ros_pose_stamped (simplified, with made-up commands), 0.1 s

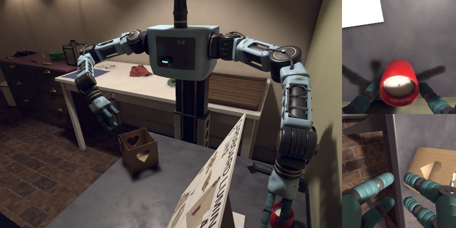R 417 -159 101, 8 60 -80, 10 79 60, 12, tips 19 -14 131, 19 14 131, -19 14 131, -19 -14 131. L 526 499 56, 0 0 -100, -100 8 0, 112, tips 18 91 117, 19 -90 116, -19 -33 133, -19 33 133. Base. Camera 992 429 567, -78 -41 -47, -45 89 -3
right_pose: {position: {x: 0.4169, y: -0.1585, z: 0.1007}, orientation: {x: 0.059, y: 0.946, z: 0.318, w: 0.020}}
right_gripper: {position: 0.0118}
right_thumb: {thumb_x: 0.0189, thumb_y: -0.0142, thumb_z: 0.1314}
right_index: {index_x: 0.0186, index_y: 0.0139, index_z: 0.1309}
right_middle: {middle_x: -0.0186, middle_y: 0.0137, middle_z: 0.1312}
right_ring: {ring_x: -0.0186, ring_y: -0.0144, ring_z: 0.1315}
left_pose: {position: {x: 0.5263, y: 0.4994, z: 0.0559}, orientation: {x: -0.678, y: 0.735, z: 0.000, w: 0.001}}
left_gripper: {position: 0.1117}
left_thumb: {thumb_x: 0.0182, thumb_y: 0.0907, thumb_z: 0.1166}
left_index: {index_x: 0.0186, index_y: -0.0903, index_z: 0.1164}
left_middle: {middle_x: -0.0186, middle_y: -0.0334, middle_z: 0.1330}
left_ring: {ring_x: -0.0186, ring_y: 0.0335, ring_z: 0.1332}
base: {forward: 0.0000, left: 0.0000, turn_left: 0.000}

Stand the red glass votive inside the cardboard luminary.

right_pose: {position: {x: 0.4171, y: -0.1583, z: 0.1006}, orientation: {x: 0.059, y: 0.946, z: 0.317, w: 0.020}}
right_thumb: {thumb_x: 0.0189, thumb_y: -0.0145, thumb_z: 0.1314}
right_index: {index_x: 0.0186, index_y: 0.0146, index_z: 0.1314}
right_middle: {middle_x: -0.0186, middle_y: 0.0141, middle_z: 0.1313}
right_ring: {ring_x: -0.0186, ring_y: -0.0146, ring_z: 0.1314}
left_pose: {position: {x: 0.5257, y: 0.4993, z: 0.0640}, orientation: {x: -0.678, y: 0.735, z: 0.000, w: 0.000}}
left_thumb: {thumb_x: 0.0182, thumb_y: 0.0909, thumb_z: 0.1166}
left_index: {index_x: 0.0186, index_y: -0.0903, index_z: 0.1165}
left_middle: {middle_x: -0.0186, middle_y: -0.0265, middle_z: 0.1326}
left_ring: {ring_x: -0.0186, ring_y: 0.0259, ring_z: 0.1326}
base: {forward: -0.0001, left: -0.0002, turn_left: 0.000}
